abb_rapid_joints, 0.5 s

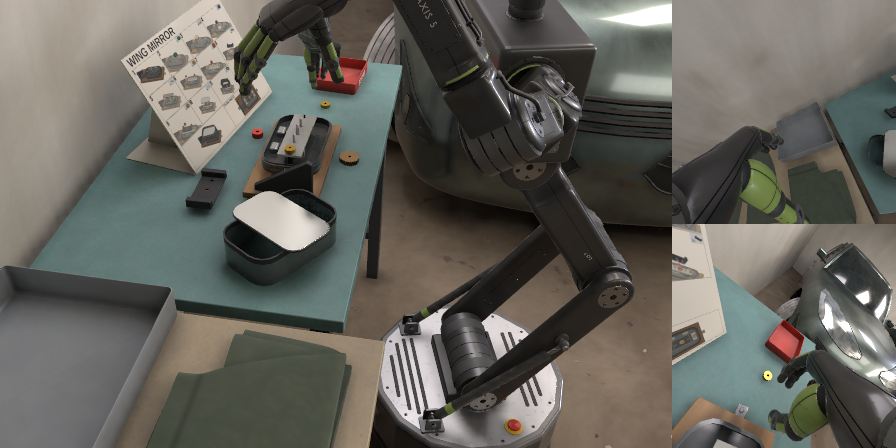R joints 115 57 -130 114 -96 103 -18, 379 -376 947, -1 1 -100, -32 -95 0, 38, tips 15 20 124, 24 74 125, 6 74 125, -9 40 66, -22 39 59. L joints 126 54 -68 74 84 -110 19, 459 382 1353, 0 0 -100, -100 0 0, 96, tips 15 12 123, 21 -106 124, 4 -106 125, -13 -107 122, -28 -104 102. Torso joints 428. Base. Camera 480 1217 1791, -7 -77 -63, -100 9 1
T_ROB_R: MoveAbsJ [114.6,56.8,-129.6,114.3,-96.2,102.8,-18.4], vmax, fine, tool0;
T_ROB_R: g_MoveTo 38.4;
T_ROB_R: Set_thumb [14.8,20.5,124.0];
T_ROB_R: Set_index [23.7,73.8,125.3];
T_ROB_R: Set_middle [6.2,74.0,125.1];
T_ROB_R: Set_ring [-9.5,40.1,65.9];
T_ROB_R: Set_little [-21.6,39.1,59.3];
T_ROB_L: MoveAbsJ [126.1,54.5,-68.5,74.5,83.8,-109.8,18.9], vmax, fine, tool0;
T_ROB_L: g_MoveTo 96.0;
T_ROB_L: Set_thumb [15.1,12.0,123.1];
T_ROB_L: Set_index [21.1,-105.7,124.2];
T_ROB_L: Set_middle [4.0,-106.2,125.3];
T_ROB_L: Set_ring [-12.5,-106.9,121.5];
T_ROB_L: Set_little [-28.1,-104.4,102.2];
Set_torso [428.4];
Set_base [0.0,0.0,0.0];

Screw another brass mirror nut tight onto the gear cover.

T_ROB_R: MoveAbsJ [108.6,76.2,-127.0,120.6,-120.2,99.6,-41.6], vmax, fine, tool0;
T_ROB_R: g_MoveTo 38.7;
T_ROB_R: Set_thumb [14.9,20.2,124.0];
T_ROB_R: Set_index [23.7,73.7,124.9];
T_ROB_R: Set_middle [6.2,74.1,125.1];
T_ROB_R: Set_ring [-9.5,40.2,65.3];
T_ROB_R: Set_little [-21.5,39.0,59.3];
T_ROB_L: MoveAbsJ [125.9,54.4,-68.6,74.3,83.6,-109.7,18.7], vmax, fine, tool0;
